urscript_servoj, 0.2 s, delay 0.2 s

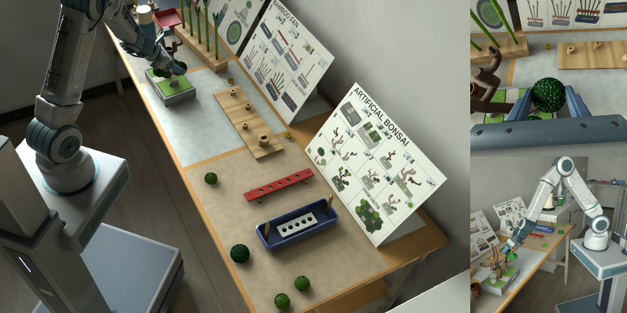R joints 15 30 17 120 81 -31 -53, 599 -103 165, 50 -41 -76, -64 -77 0, 53. Torso joints 514. Base. Camera -539 -732 1214, 60 21 -77, 34 -94 1
servoj([0.2673, 0.5267, 0.2904, 2.1017, 1.4116, -0.5453, -0.9222])
rq_move(132)
set_torso([0.514])
set_base([0.000, 0.000, 0.0000])

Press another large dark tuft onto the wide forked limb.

servoj([0.2679, 0.5523, 0.2930, 2.0997, 1.3837, -0.5566, -0.8948])
rq_move(154)
